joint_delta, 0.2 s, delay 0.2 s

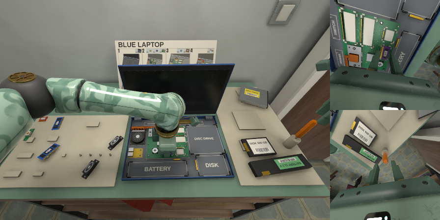R joints 67 78 -48 102 133 -130 11, 422 -474 181, 0 -1 -100, 84 -55 0, 34. L joints 91 11 -102 101 109 -93 31, 397 -10 37, 0 0 -100, -100 -2 0, 28. Torso joints 323. Base. Head -1 47. Camera 151 -1 508, 68 -1 -73, -1 -100 0

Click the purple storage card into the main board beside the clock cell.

L500499500500500500500473 B500500500 E499500
